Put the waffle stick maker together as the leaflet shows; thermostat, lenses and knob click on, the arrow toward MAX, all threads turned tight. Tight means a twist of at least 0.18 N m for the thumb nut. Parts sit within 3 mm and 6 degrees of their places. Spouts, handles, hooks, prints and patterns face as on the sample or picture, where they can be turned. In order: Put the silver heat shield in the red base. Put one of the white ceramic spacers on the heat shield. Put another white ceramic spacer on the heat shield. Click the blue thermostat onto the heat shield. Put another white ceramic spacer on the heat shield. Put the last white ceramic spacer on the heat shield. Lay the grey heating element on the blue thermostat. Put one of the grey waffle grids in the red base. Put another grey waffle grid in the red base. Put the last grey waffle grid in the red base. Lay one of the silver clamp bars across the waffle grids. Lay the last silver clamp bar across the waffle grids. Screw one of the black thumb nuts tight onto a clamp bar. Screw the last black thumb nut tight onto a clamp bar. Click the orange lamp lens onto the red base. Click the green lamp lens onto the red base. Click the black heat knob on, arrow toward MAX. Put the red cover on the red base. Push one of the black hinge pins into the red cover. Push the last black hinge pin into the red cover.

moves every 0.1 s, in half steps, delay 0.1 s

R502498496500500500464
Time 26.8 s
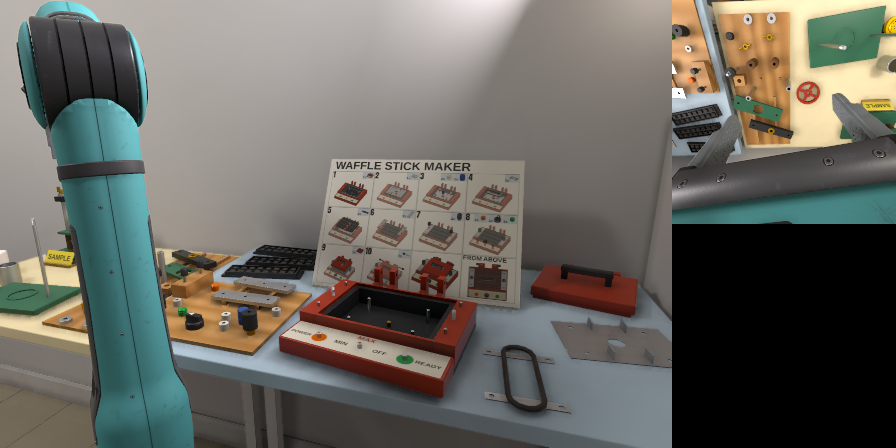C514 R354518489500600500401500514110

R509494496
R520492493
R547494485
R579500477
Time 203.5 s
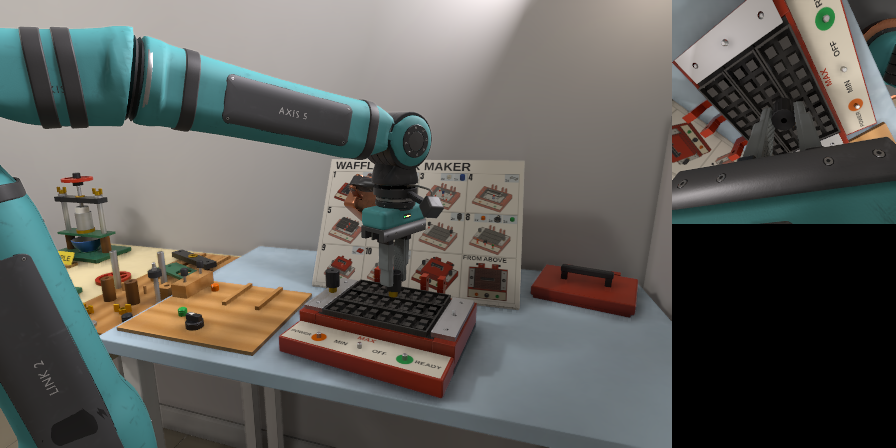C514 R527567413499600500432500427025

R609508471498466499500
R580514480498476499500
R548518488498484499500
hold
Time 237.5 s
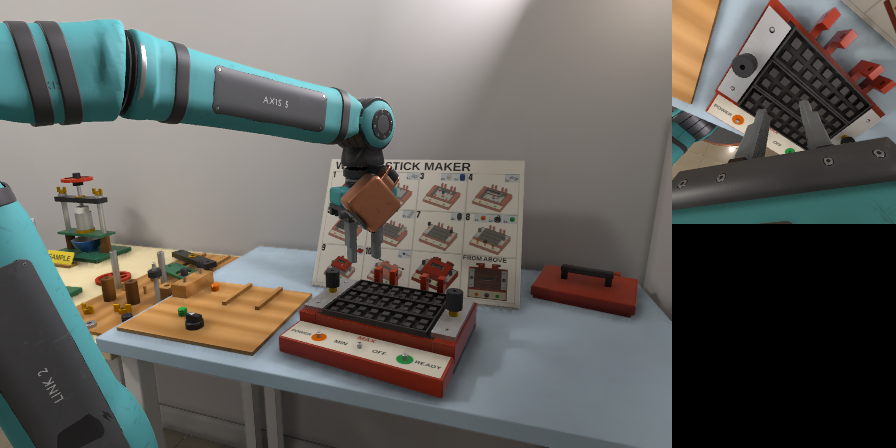C514 R508561429500600500590500545037

R366500570502446501500
R366498570501446503500
R364498569501446503500
R364498569501448503500
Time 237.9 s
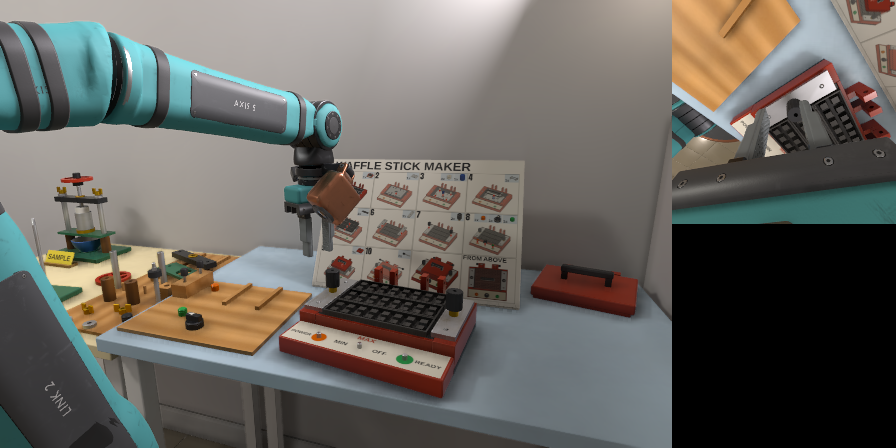C514 R484561442501600499570500571037

R364500569502448501500
R365500572502448501500
R365500572501446503500
R365504572501446503500
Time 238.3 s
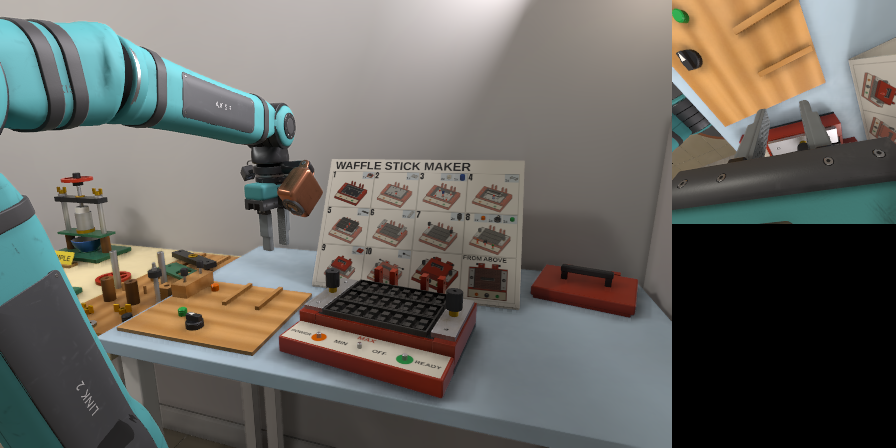C514 R463561453501600500547500588037

R366514570501446503500
R369530567501448503500
R379554561501448503500
R394578556501448503500
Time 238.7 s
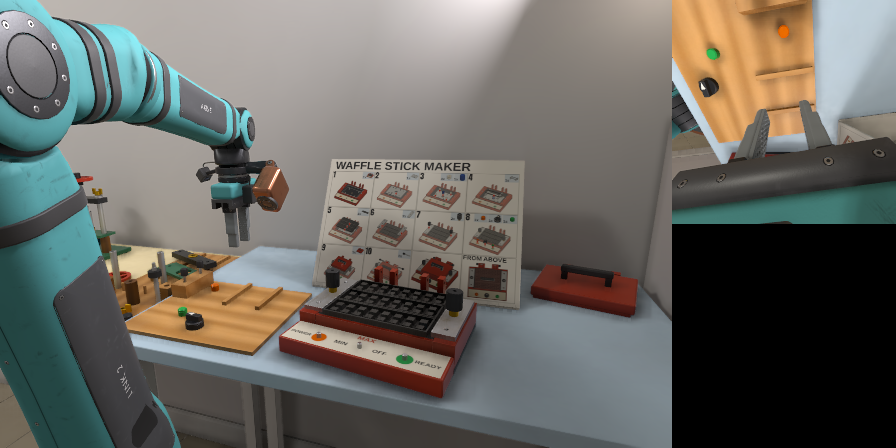C514 R442564464501600499520500598037

R418600542501450503500
R443608528501454503500
R469594515502466501500
R485570506502476501500
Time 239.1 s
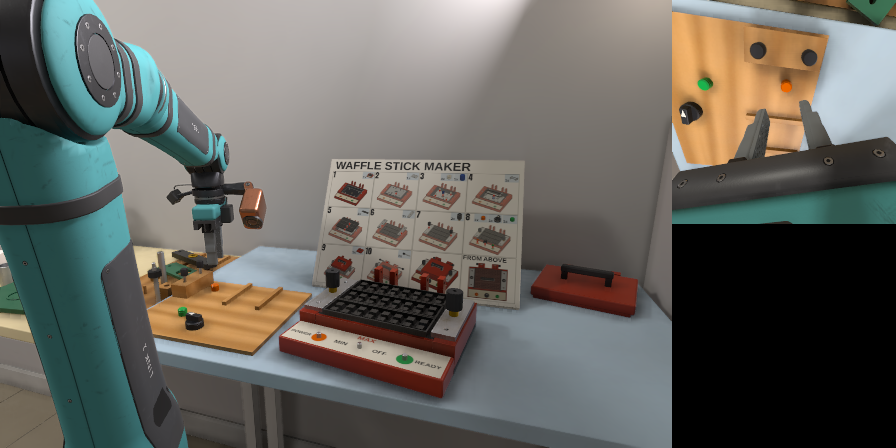C514 R430577471500600499496501600037

R496540500
hold
hold
hold
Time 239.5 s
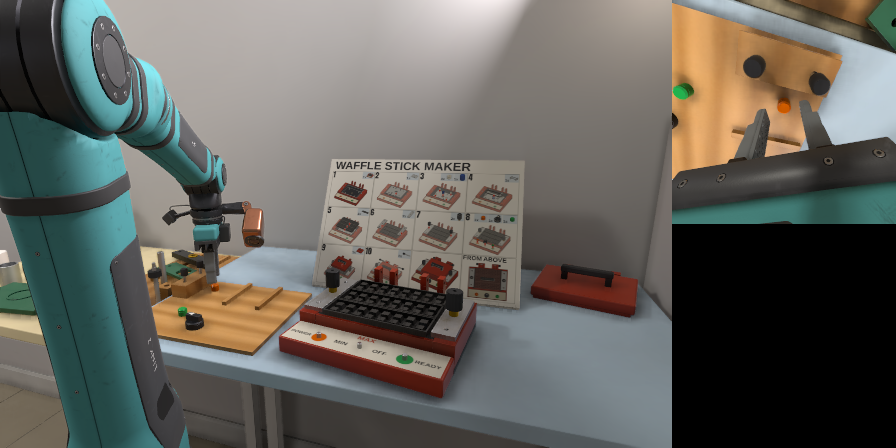C514 R428586472500600500485500599037

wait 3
R501500498
R503500499
hold
hold
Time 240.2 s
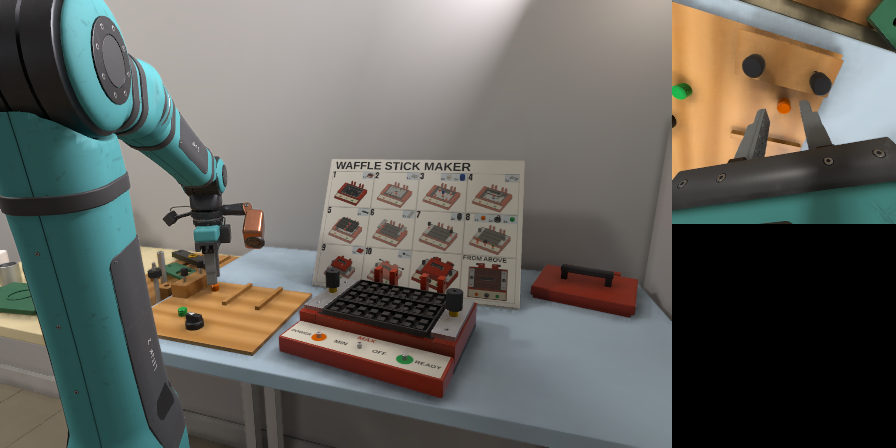C514 R428587472500600500485500599037

hold
R499500497500504500500
R499504497500506500500
R499512497500510500500
R501520498500512500500
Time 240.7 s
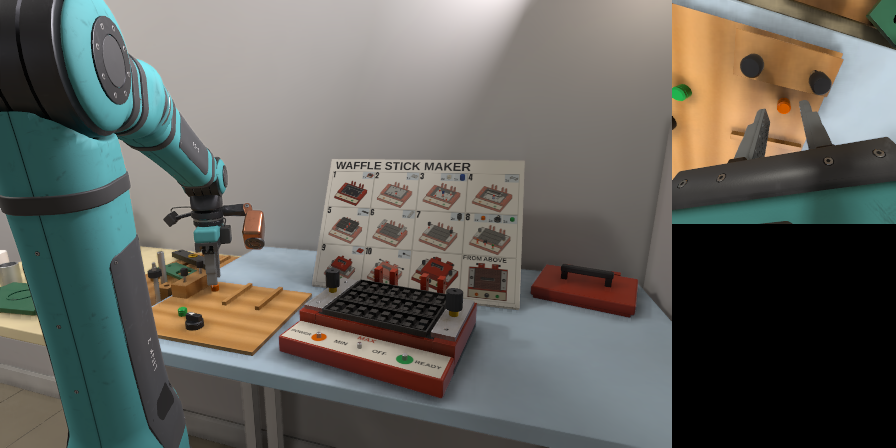C514 R428587472500600500488500599037

R501524498
R501524498
hold
R499508497
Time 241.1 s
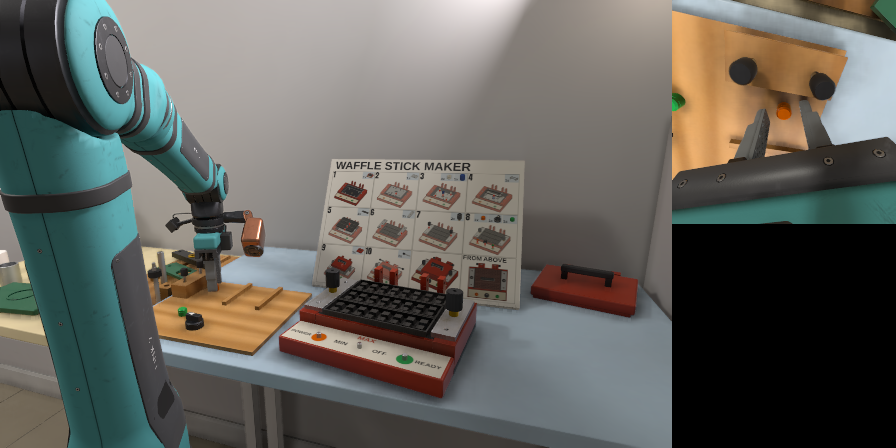C514 R428591472500600500492500600037

hold
hold
R501498498500500500463
hold
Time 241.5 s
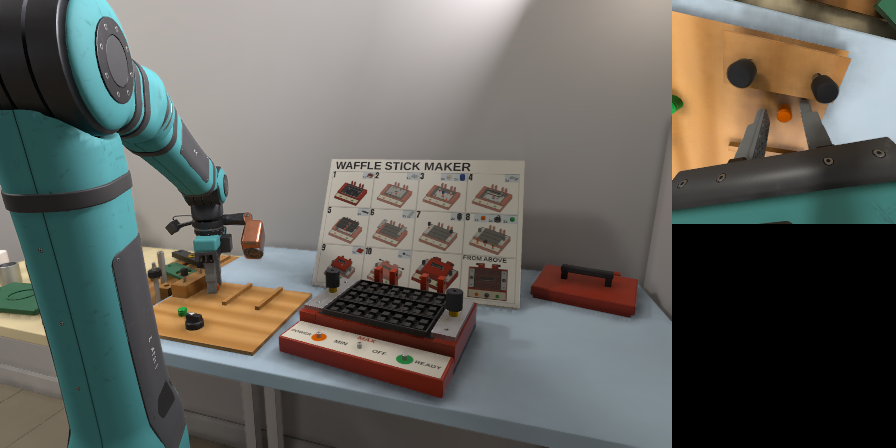C514 R428592471500600500492500600027

hold
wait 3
R500486496
R504474489500498500500
R517464461500492500500
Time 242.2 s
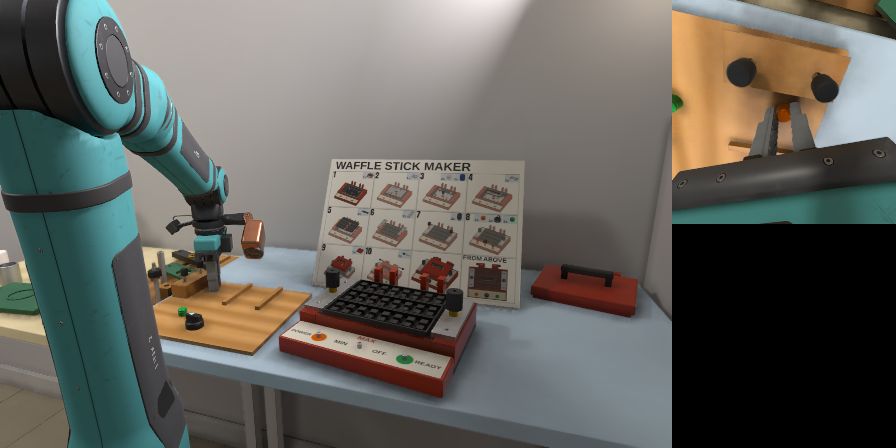C514 R428591471500600500492500600016

R531460431500486500500
R546464400500482500500
R558470379500480500500
R567476370500478500500
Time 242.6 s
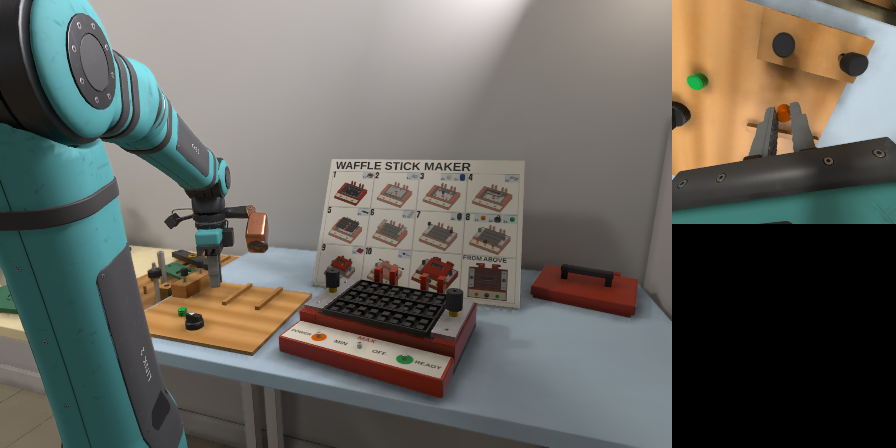C514 R433585461500600500485500599016

R573482367500476500500
R580484371501476498500
R586486376499476497500
R590486385499478497500
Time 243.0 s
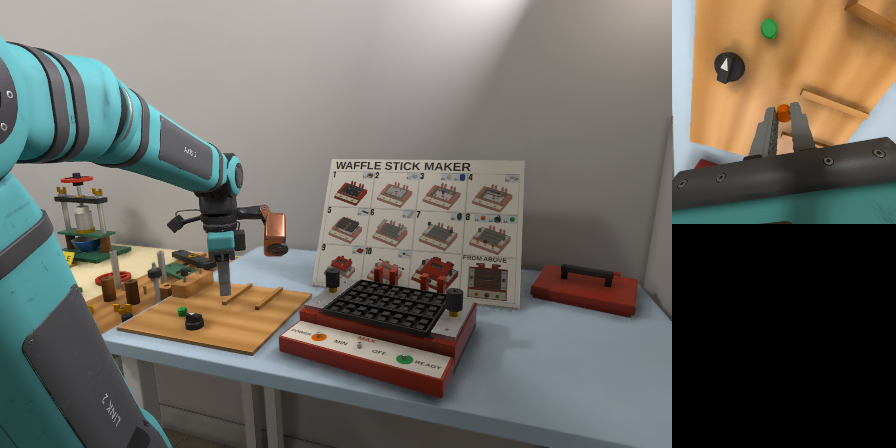C514 R445583440499600500472499596016

R594488396499478497500
R595488406499480497500
R595488418499480497500
R596490425498482499500
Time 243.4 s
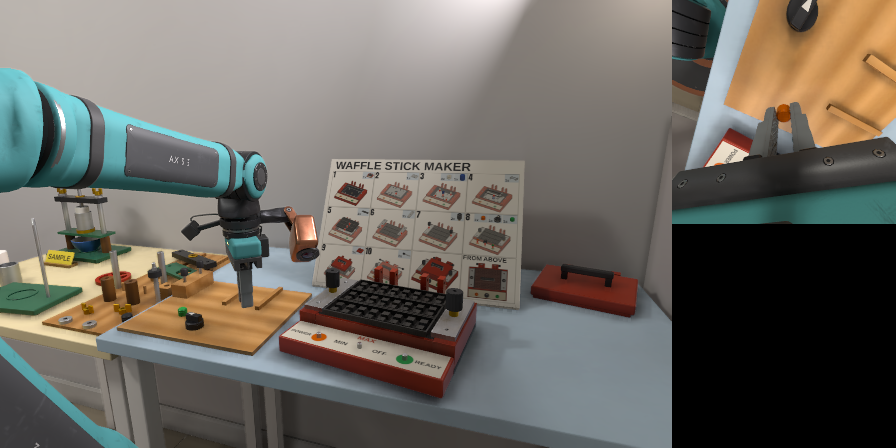C514 R458581425499600501462499593016

R597492432498482499500
R596494437499482497500
R600496439497482496500
R602498440497482496500
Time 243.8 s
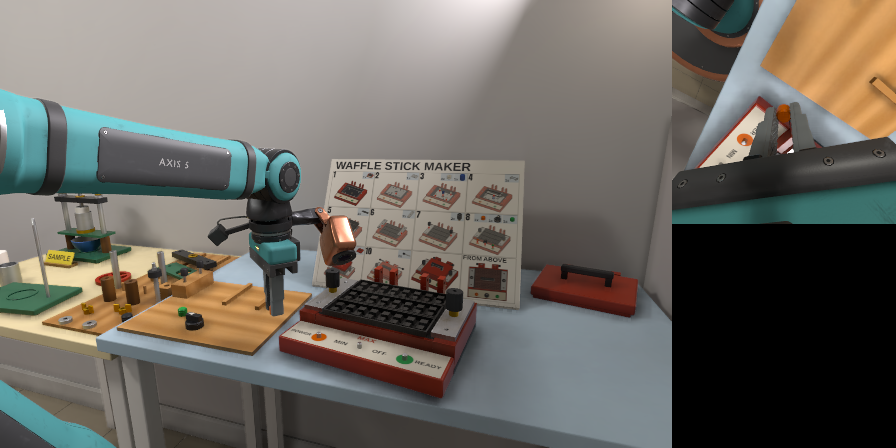C514 R475580413499600501452499588016

R595504447496484498500
R571514462498486499500
R545516477
R522512489
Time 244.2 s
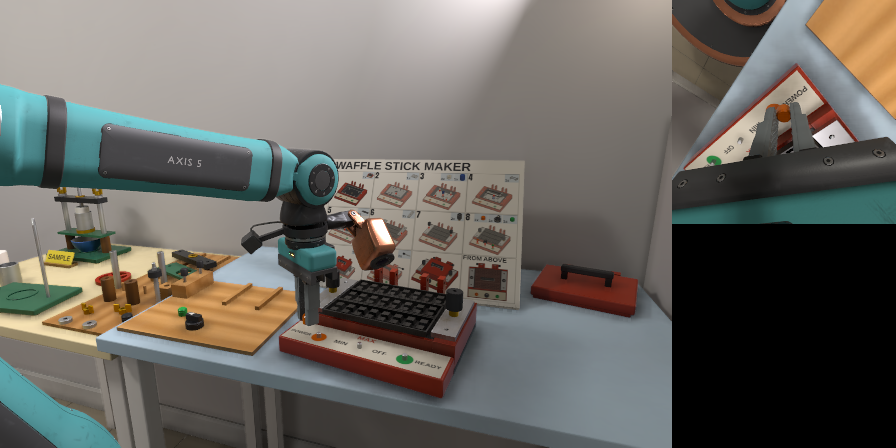C514 R488581405499600500444500583016

hold
hold
hold
hold
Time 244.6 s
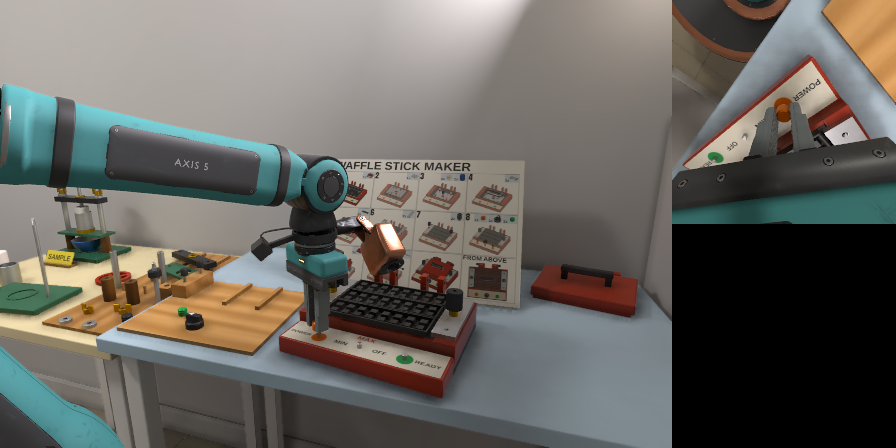C514 R490582404500600500443500582016

hold
R501502498
R503506499
R503510499
R503512499
R503514499
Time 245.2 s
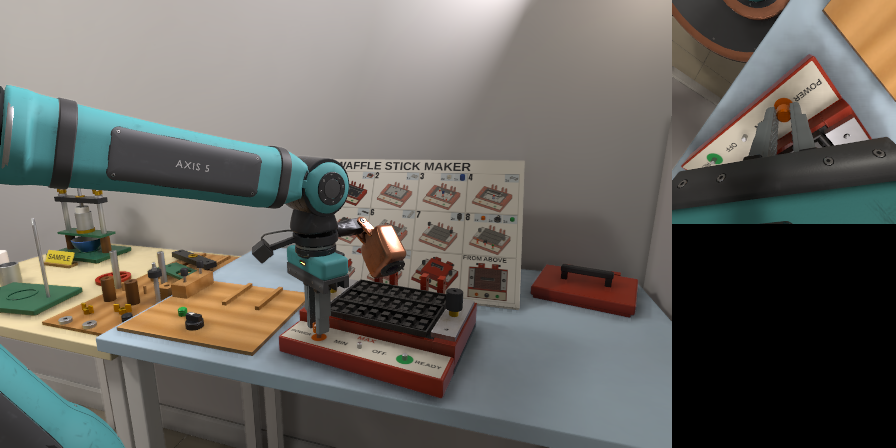C514 R490583404500600500443500582016

R501514498
R501514498
R500514500
R500514500
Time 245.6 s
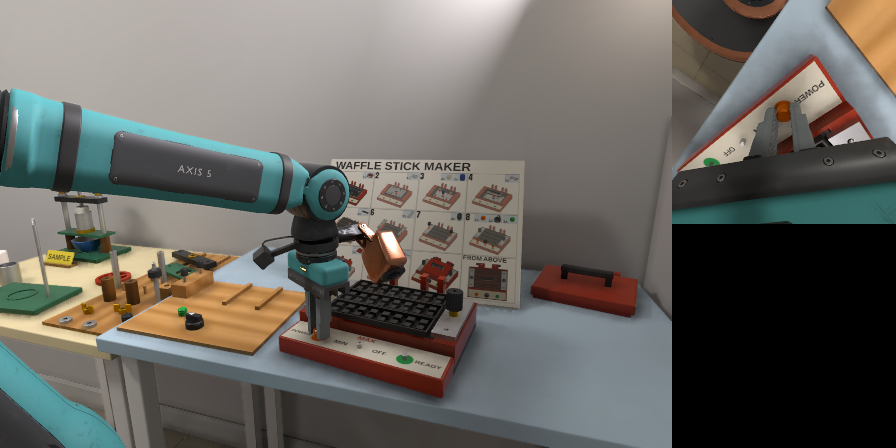C514 R490585404500600500443500582016

R500520500
R500522500
R501520498500500500500
R501520498
hold
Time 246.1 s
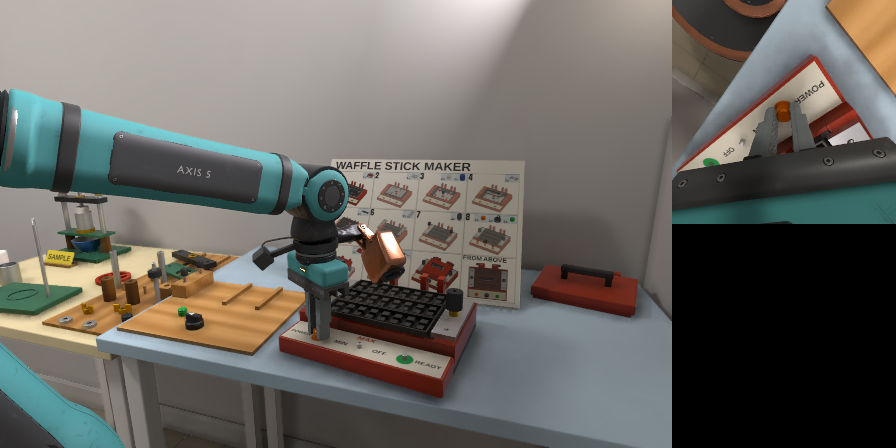C514 R490585404500600500443500582016

hold
R501514498
R501508498
R501502498
R501496498
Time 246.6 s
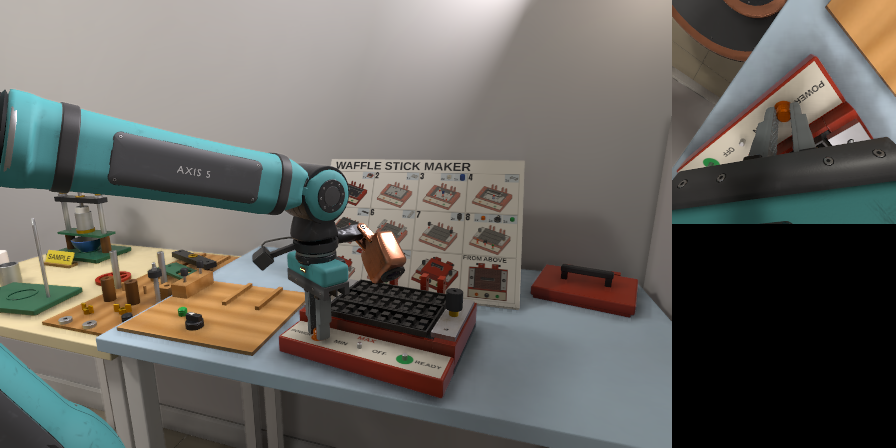C514 R490585404500600500443500582016

hold
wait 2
R501496498500500500510
R501496498500500500508
hold
